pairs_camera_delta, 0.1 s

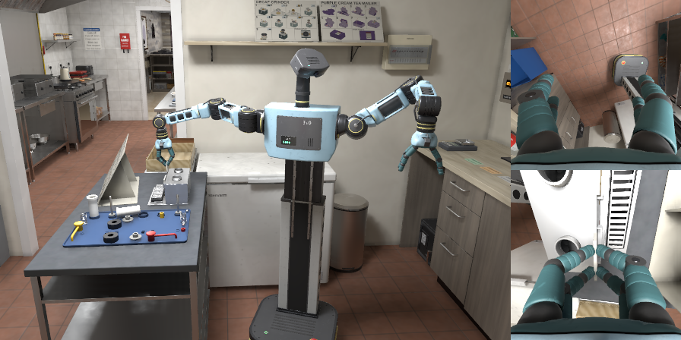R -463 -38 2202, 9 94 32, -99 12 -7, 0, tips 19 -8 129, 19 6 130, -19 6 130, -19 -8 130. L 583 -7 1489, -1 95 31, -96 -9 26, 112, tips 19 66 131, 19 -66 131, -19 -66 131, -19 66 131. Base. Camera 820, 1 -95 -31

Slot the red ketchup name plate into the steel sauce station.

R: position x=-1 y=+7 z=+1 rotation rx=-0.2 ry=-1.6 rz=+5.0 thumb thumb_x=+0 thumb_y=+24 thumb_z=-16 index index_x=+0 index_y=-38 index_z=-32 middle middle_x=+0 middle_y=-38 middle_z=-32 ring ring_x=+0 ring_y=+38 ring_z=-31 | L: position x=+0 y=+0 z=+0 | base forward=+0 left=+0 turn_left=+0.0
